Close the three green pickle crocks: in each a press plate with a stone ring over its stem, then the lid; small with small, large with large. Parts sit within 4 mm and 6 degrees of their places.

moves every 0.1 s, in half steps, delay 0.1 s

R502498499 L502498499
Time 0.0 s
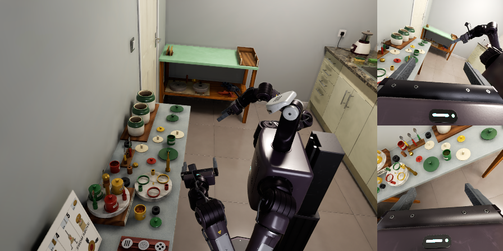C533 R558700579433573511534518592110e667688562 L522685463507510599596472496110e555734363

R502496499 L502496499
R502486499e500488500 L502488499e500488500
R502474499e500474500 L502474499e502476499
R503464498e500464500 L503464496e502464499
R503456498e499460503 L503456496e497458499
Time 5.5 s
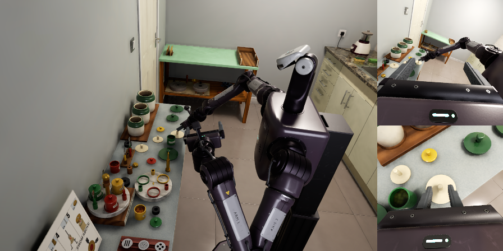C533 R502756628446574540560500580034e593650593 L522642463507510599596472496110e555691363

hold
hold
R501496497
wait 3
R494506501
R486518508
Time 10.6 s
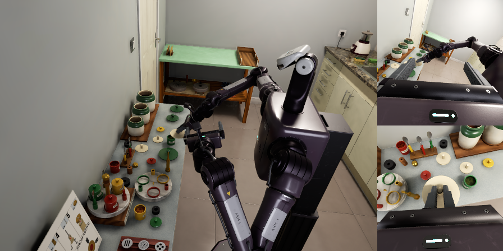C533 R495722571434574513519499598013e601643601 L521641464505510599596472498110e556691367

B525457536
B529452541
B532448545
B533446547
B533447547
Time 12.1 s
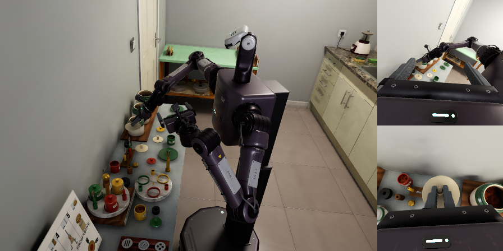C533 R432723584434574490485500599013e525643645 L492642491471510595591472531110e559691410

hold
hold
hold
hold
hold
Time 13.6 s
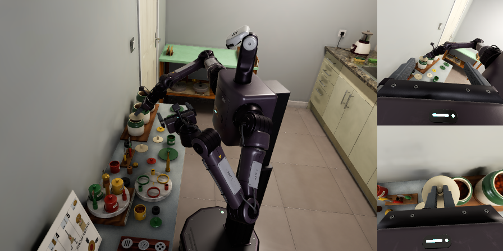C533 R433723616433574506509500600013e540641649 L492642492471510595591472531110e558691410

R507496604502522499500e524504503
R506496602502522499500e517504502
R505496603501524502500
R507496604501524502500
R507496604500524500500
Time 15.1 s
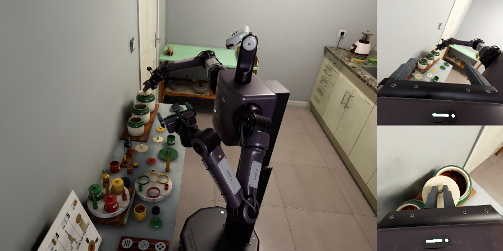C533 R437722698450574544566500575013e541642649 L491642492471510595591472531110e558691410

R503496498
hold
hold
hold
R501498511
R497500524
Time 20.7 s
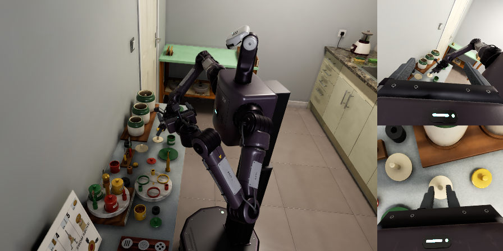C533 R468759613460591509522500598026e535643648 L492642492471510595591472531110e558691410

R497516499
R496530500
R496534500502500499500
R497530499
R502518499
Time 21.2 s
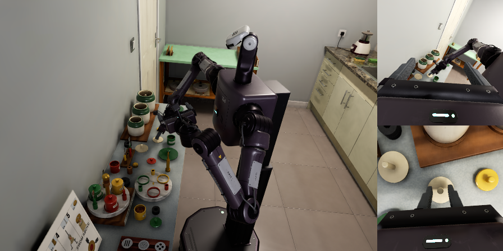C533 R466766613461591509522499598034e528646646 L491642492471510595591472531110e558691410

hold
hold
hold
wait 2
R502498499500500500473
hold
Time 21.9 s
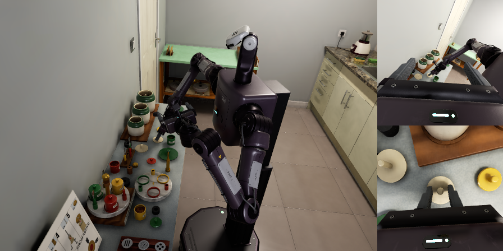C533 R466767613461591509522499598034e528646646 L491642492471510595591472531110e558691410

hold
hold
hold
hold
hold
hold
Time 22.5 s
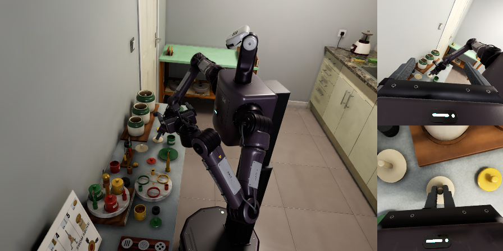C533 R466767613461591509522500598013e528646646 L492642492471510595591472531110e558691410

R502490499
R502474499
R498448501500498500500
R494422501500496500500
R485408506500494500500
R474404510500494500500
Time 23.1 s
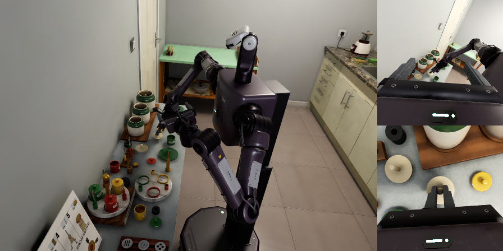C533 R466756613461592509520500598013e536643648 L491642492471510595591472531110e558691410

R459410516500494500500
R441422521500496500500
R429440528500496500500
R419460531500494500500
R426476527
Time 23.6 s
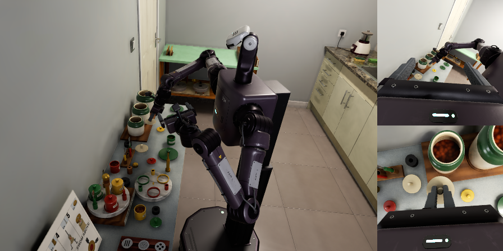C533 R450733620460592506514500599013e537641648 L491642492471510595591472531110e558691410

R445488521501498502500
R468494513501498502500
R489496504
hold
hold
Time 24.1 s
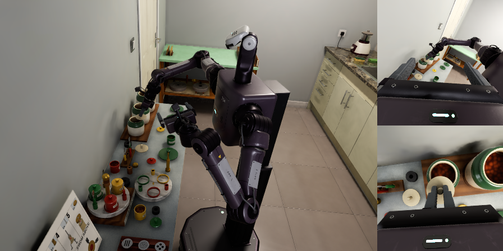C533 R439731624460591505513500599013e532642647 L491642492471510595591472531110e558691410

hold
R490500503
R477502508
R466508512
R462514514
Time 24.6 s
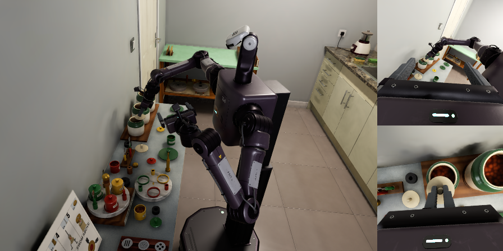C533 R436732625460591505512500599013e530642647 L492642492471510595591472531110e558691410

R471518509
R485520506503498501500
R497526502
R502534499
R503546498
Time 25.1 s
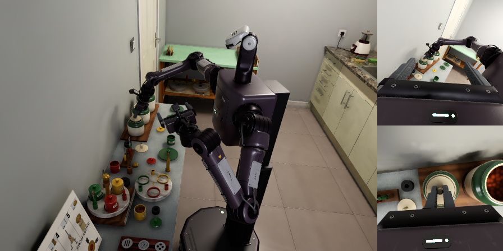C533 R429739628460591506512499599013e522644644 L491642492471510595591472531110e558691410

R502552499e475506491
R503540498
R502522499
R506512499
hold
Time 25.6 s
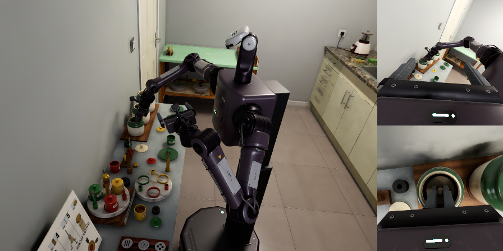C533 R429750628460591506512499599013e518646643 L491642492471510595591472531110e558691410

hold
hold
R502498499
hold
hold
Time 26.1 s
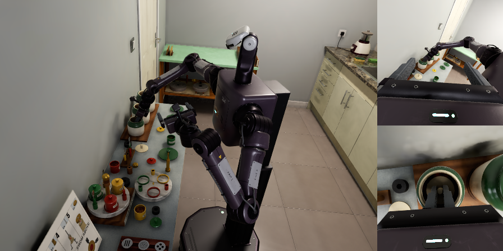C533 R429750628460591506512499599013e518646643 L492642492471510595591472531110e558691410

hold
R502498499500500500510
hold
hold
hold
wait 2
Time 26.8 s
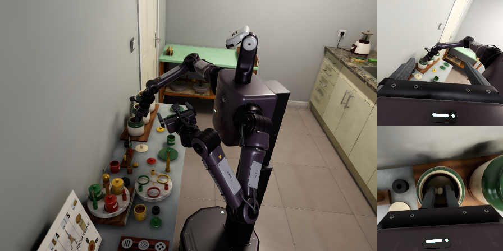C533 R429750628460591505512499599023e518646642 L491642492471510595591472531110e558691410

hold
R503488498 L496510489497494499500
R504476500 L487524477496488497500
R502454499 L479542462493480495500
R502434495 L472558449490474494500
R511440466501492497500 L468566442489470492500
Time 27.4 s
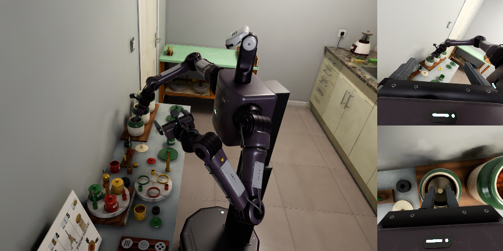C533 R429741628460591505512499599023e522644644 L486651484458516589584471545110e566692409

R523456430503482496500 L468570438488468491500
R528474407503478496500 L468574435486466492500
R530488398502476495500 L473574435487466493500e548514517
R531494396503474494500 L477574435487466493500e545516523
R529496397503474494500 L480576436486466492500e545512523
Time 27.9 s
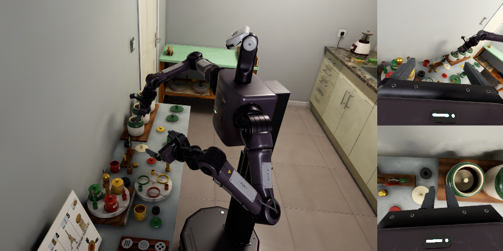C533 R436734603463593500490497599023e520644643 L477671467434530569563472572110e581696413

R531498396502476495500 L485576435486466492500e546510525
R532500397502476495500 L487576436488466491500e543512529
R532500397502474495500 L492576436488466491500
R532500397502474495500e444498465 L496576436486468492500
R532500397504476495500 L501576436487468493500
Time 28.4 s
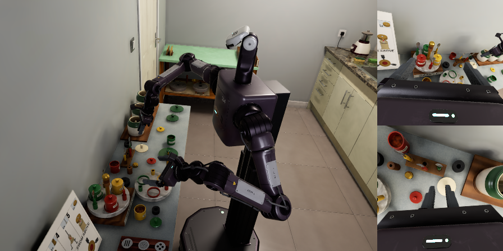C533 R444735574469595493466496594023e507644636 L474693449420543541535478591110e594699421

R532500397504476495500 L504576434487466493500
R532502397502476495500 L510576435486466492500
R532502397502476495500 L513576438486466492500
R533502399502474495500 L516576438489466492500
R533502399502474495500e444500424 L520576441489466492500e530512566
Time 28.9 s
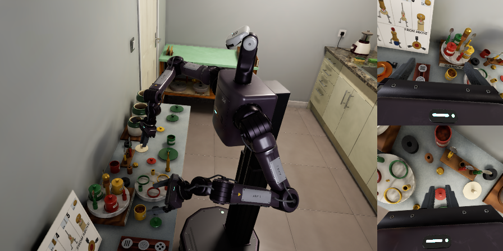C533 R453735546476596490445495583023e490646620 L476715431415553508503488599110e606701436

R531502400502476495500 L525572442487468493500e527510565
R530500398503476496500 L527570446487470493500e523506558
R533502399503476496500 L526556456490474494500e515502544
R531502400502476495500 L521538468493480495500e508502530
R531502400502476495500 L512520484
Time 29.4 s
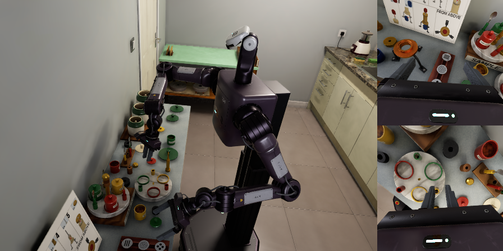C533 R460736520482598487428496570023e479646601 L481731418420557483478498598110e612703448

R533500399502474495500 L504506495
R533500399502474495500
R532500402503476496500
R532500405503476496500
R529500408502476495500
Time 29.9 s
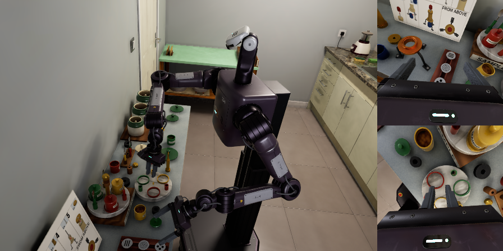C533 R470737489492599487412499548023e475648568 L482733416421557480476499597110e613703450

R524500427501482497500
R517498449501488497500
R510498474499492498500
hold
hold
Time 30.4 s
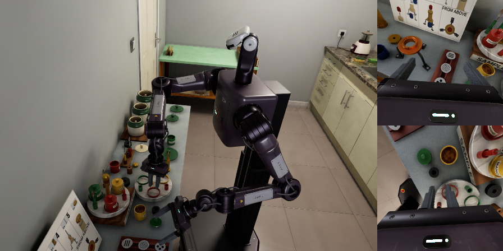C533 R473737476495599487408501538023e477648556 L482733416420557480476499597110e613703450

hold
hold
hold
hold
R502500503 L502496503
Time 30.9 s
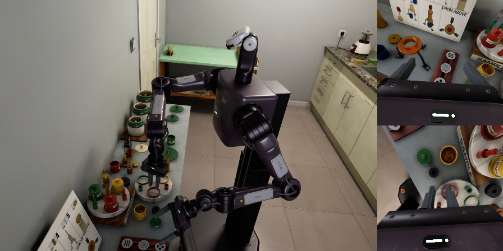C533 R473737476495599487408501538023e477648556 L482733416420557480476499597110e613703450

R501500506
hold
hold
R503498501
R503502498500500500530
